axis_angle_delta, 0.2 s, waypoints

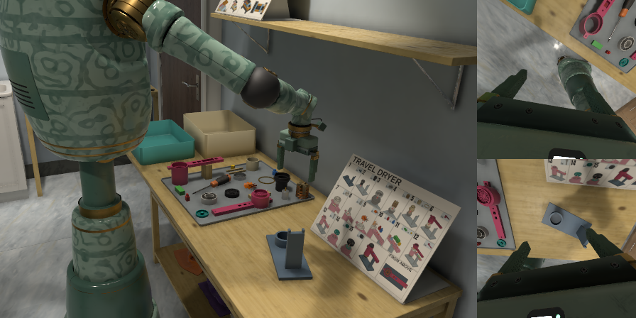R 446 -391 264, 0 0 -100, 0 -100 0, 110. L 324 327 323, -1 -1 -100, 1 -100 1, 110. Base. Camera -541 -1117 792, 66 65 -38, 71 -70 3

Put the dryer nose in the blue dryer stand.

right position: 0.2 -0.7 -0.4; rotation: -0.67 -0.72 -0.16 0.2
left position: 3.1 3.2 -2.6; rotation: 0.15 -0.98 0.12 0.2
